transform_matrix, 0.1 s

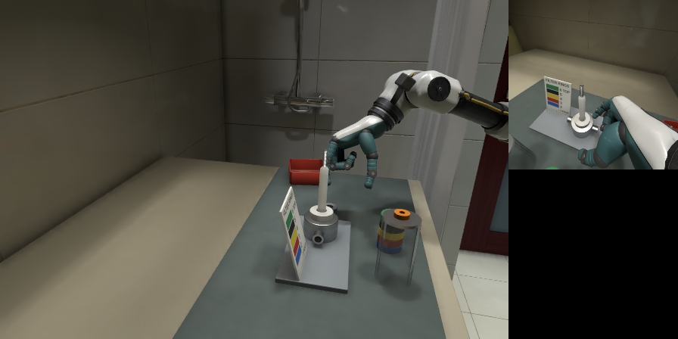R 523 -320 123, 12 51 -85, 97 -26 -2, 41, tips 15 9 125, 15 85 126, 6 44 73, -10 40 65, -22 40 58. Base. Camera 718 346 410, -2 -93 -37, -100 2 -1
matrix: 0.227 0.967 0.119 0.523 0.824 -0.256 0.505 -0.320 0.519 -0.017 -0.855 0.123; gripper: 0.041; thumb: 0.015 0.009 0.125; index: 0.015 0.085 0.126; middle: 0.006 0.044 0.073; ring: -0.010 0.040 0.065; little: -0.022 0.040 0.058
base: 0.000 0.000 0.000

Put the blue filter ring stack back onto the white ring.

matrix: 0.110 0.993 0.053 0.482 0.787 -0.119 0.606 -0.317 0.607 -0.025 -0.794 0.124; thumb: 0.015 0.008 0.125; index: 0.015 0.086 0.126; middle: 0.006 0.044 0.074; little: -0.021 0.039 0.059
